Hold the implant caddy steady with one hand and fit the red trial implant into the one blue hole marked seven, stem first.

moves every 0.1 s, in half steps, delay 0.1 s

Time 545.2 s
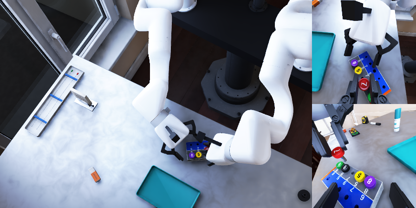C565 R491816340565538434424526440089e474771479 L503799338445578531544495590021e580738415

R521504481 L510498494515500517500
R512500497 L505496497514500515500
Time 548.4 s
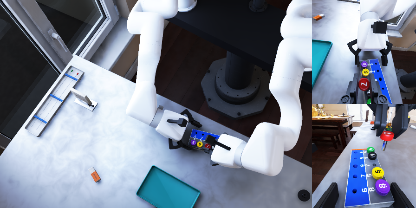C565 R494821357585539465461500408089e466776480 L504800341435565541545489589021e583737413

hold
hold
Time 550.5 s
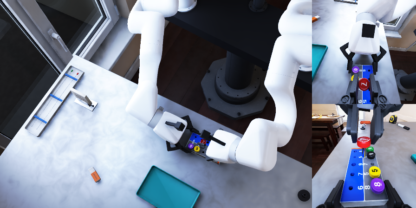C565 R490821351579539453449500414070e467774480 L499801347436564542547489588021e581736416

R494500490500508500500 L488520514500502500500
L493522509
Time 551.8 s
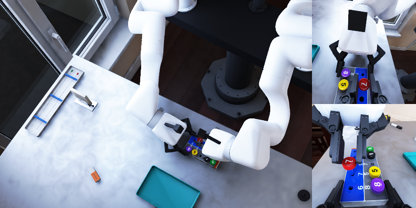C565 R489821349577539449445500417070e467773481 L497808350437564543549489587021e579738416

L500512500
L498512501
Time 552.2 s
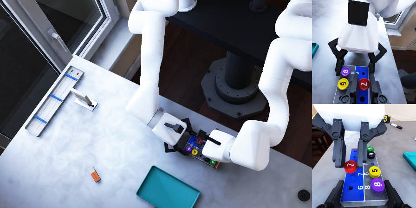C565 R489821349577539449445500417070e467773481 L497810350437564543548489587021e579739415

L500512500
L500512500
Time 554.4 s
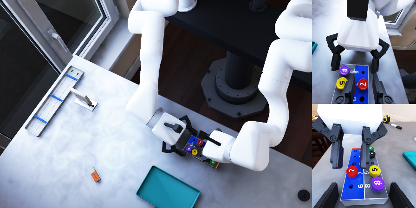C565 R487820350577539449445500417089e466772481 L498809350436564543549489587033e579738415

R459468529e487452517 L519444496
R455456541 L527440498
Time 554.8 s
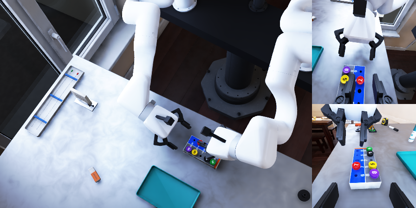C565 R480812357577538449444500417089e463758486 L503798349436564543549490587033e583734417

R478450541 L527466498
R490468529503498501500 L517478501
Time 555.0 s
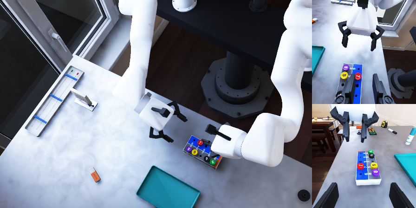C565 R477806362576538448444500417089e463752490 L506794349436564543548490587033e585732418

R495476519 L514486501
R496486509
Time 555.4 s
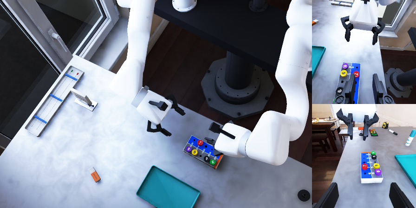C565 R476803364577539449445500417089e462749492 L508793349436564543548490587033e586731419

hold
R502500499
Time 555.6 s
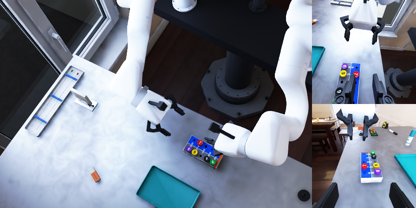C565 R476803364577539449445500417089e462749492 L507793349436564543549490587033e586731419

hold
hold
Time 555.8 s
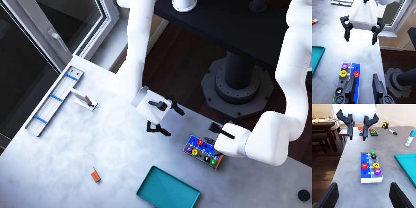C565 R476803364577539449445500417089e462749492 L508793349436564543549489587033e586731419

hold
hold
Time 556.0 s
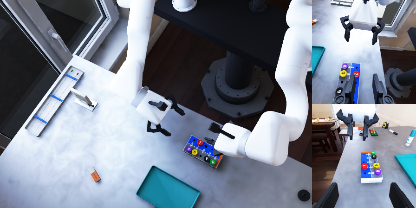C565 R476803364577539449445500417089e462749492 L508793349436564543549489587033e586731419

hold
hold
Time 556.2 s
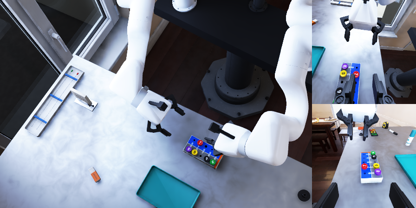C565 R476803364577539449445500417089e462749492 L507793349436564543549489587033e586731419

hold
hold
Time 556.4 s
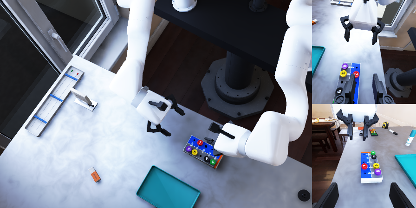C565 R476803364577539449445500417089e462749492 L507793349436564543549489587033e586731419

hold
hold
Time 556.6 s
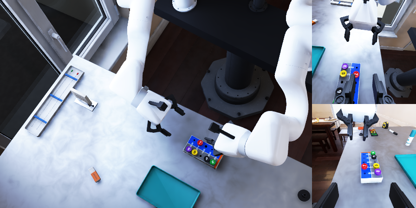C565 R476803364577539449445500417089e462749492 L507793349436564543549489587033e586731419

done
